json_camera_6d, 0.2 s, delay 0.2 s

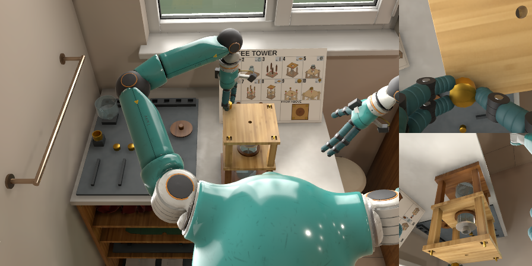R 385 -4 1124, -48 44 76, -35 70 -62, 126, tips 0 -75 146, 12 74 147, -12 74 147. L 92 -97 1258, 3 68 73, -24 72 -65, 19, tips 0 18 145, 12 -18 146, -12 -18 146. Base. Camera 1971, -4 -68 -74
{"right": {"position": [0.385, -0.004, 1.124], "rotation": [0.805, 0.564, 0.184, -0.349, 0.701, -0.622], "gripper": 0.126, "thumb": [0.000, -0.075, 0.146], "index": [0.012, 0.074, 0.147], "middle": [-0.012, 0.074, 0.147]}, "left": {"position": [0.092, -0.097, 1.258], "rotation": [0.970, 0.159, -0.186, -0.243, 0.718, -0.652], "gripper": 0.019, "thumb": [0.000, 0.018, 0.145], "index": [0.012, -0.018, 0.146], "middle": [-0.012, -0.018, 0.146]}, "base": [0.000, 0.000, 0.000]}

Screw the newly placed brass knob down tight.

{"right": {"position": [0.385, -0.004, 1.124], "rotation": [0.805, 0.564, 0.184, -0.349, 0.701, -0.622], "gripper": 0.126, "thumb": [0.000, -0.075, 0.146], "index": [0.012, 0.074, 0.147], "middle": [-0.012, 0.074, 0.147]}, "left": {"position": [0.090, -0.097, 1.258], "rotation": [0.674, 0.530, -0.514, -0.738, 0.513, -0.439], "gripper": 0.005, "thumb": [0.000, 0.008, 0.141], "index": [0.012, -0.009, 0.143], "middle": [-0.012, -0.011, 0.143]}, "base": [0.000, 0.000, 0.000]}
